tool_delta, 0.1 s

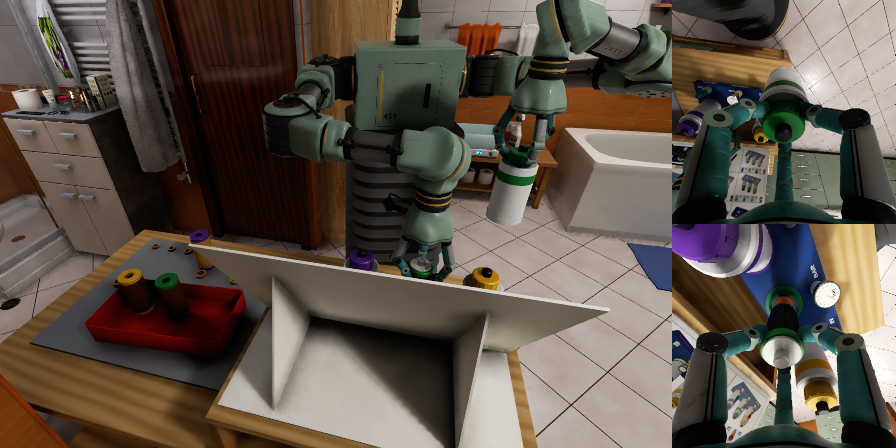R 159 448 508, 0 100 0, 96 0 27, 37, tips 0 -28 145, 22 13 145, -22 13 145. L 371 273 656, 0 100 1, 92 0 38, 38, tips 0 25 144, 22 -13 145, -26 -14 145. Base. Camera 626, -1 55 83, 100 2 0

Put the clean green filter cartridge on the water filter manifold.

R501501516500500500485t500520491i476484486m523484486 L500500499500500500485t498477489i463513475m544520467
